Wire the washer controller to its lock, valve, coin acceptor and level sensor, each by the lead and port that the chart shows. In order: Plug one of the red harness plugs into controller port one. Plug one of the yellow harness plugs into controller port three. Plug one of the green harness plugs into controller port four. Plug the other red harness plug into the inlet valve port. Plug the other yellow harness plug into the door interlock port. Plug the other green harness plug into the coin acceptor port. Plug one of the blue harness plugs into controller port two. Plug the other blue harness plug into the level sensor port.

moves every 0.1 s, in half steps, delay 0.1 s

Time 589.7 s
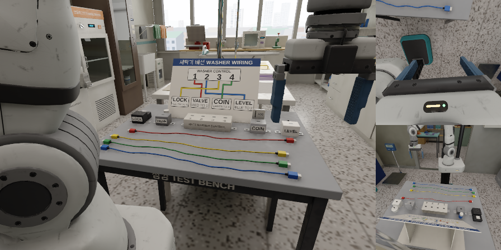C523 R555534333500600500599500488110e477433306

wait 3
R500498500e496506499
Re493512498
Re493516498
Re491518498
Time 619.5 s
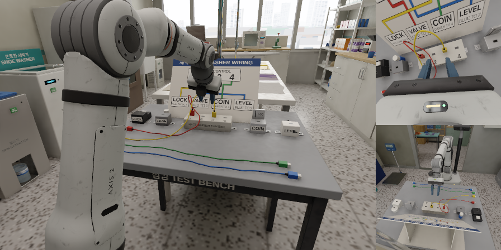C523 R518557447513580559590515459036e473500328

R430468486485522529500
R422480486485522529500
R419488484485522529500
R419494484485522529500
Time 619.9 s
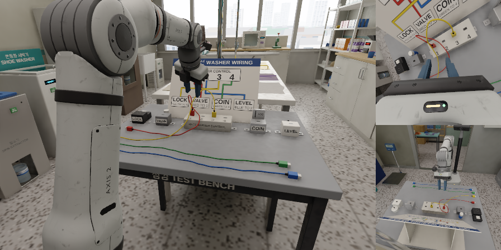C523 R504550443505588547577527442036e470499328

R419498483485522529500
R417502483485522529500
R417502483485522529500
R417500485485522529500
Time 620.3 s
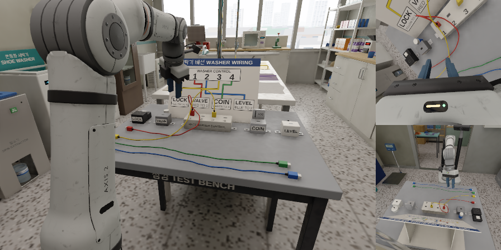C523 R487549439493593537559534427036e467499327

R417500485485522529500
R417500483485522529500
R419500483485522529500
R419498484485522529500
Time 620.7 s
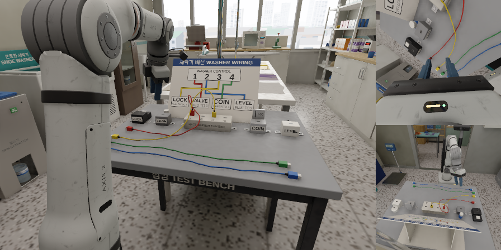C523 R469549435480594529539535415036e465499327

R417498485485522529500
R417498485485522529500
R417498485486522531500
R418500487486522531500
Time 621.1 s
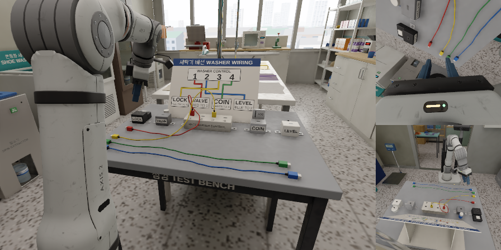C523 R451549431465591523517530406036e463498326

R420504486485524529500
R422516486485524529500
R428528486485522529500
R442546491485522529500
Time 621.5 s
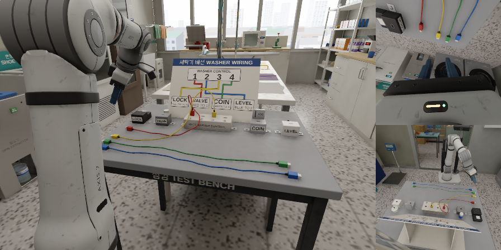C523 R434551428450584520494520402036e461498323

R457558493485522529500
R472568497487522528500
R485570498488522526500
R494566500492514517500
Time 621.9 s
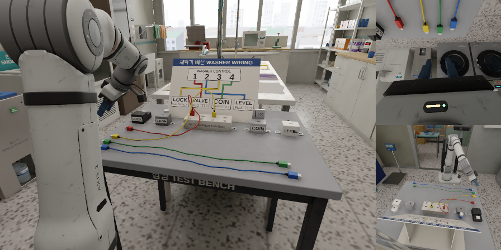C523 R424562426437575521475506403036e461498324

R499556498
R500534500
hold
hold
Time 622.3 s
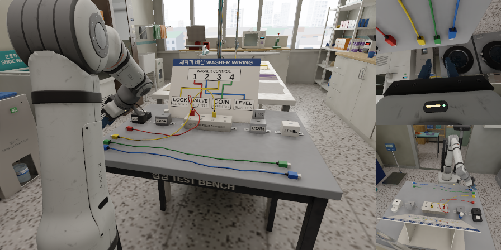C523 R423574426433571522469500405036e461498327

hold
hold
R500516500500498500492
R500536500500496500500
R500554500500494500500
